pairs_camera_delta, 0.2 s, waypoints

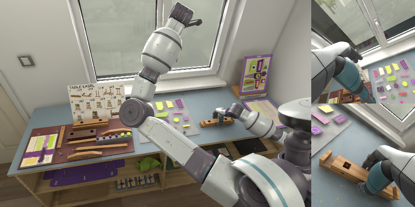R 486 141 1470, -3 75 66, -16 -66 74, 42, tips 21 33 153, 30 95 154, 6 96 154. L 72 -274 1000, -2 75 66, 39 62 -68, 119, tips 21 14 152, 30 -130 154, 6 -130 154. Base. Camera 1112, 2 -75 -67

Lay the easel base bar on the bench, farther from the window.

R: position x=+0 y=+0 z=+0 grip=+18 thumb thumb_x=+0 thumb_y=-14 thumb_z=+0 index index_x=+0 index_y=+5 index_z=+0 middle middle_x=+0 middle_y=+5 middle_z=+0 | L: position x=+0 y=+0 z=+0 | base forward=+0 left=+0 turn_left=+0.0
